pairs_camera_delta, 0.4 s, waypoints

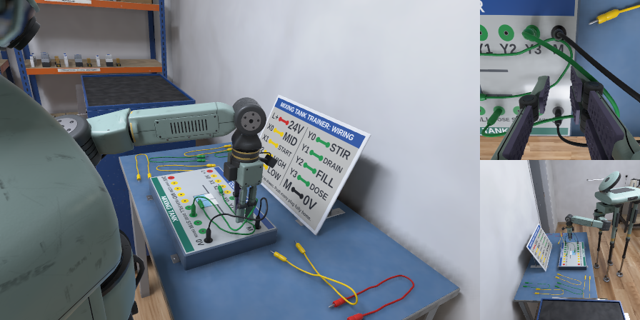R 3 126 764, -6 90 43, 46 41 -79, 25. Base. Camera 560, 6 -90 -43

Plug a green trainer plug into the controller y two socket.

position x=-6 y=-68 z=-21 rotation rx=-0.5 ry=+14.9 rz=+9.9 | base forward=+0 left=+0 turn_left=+0.0
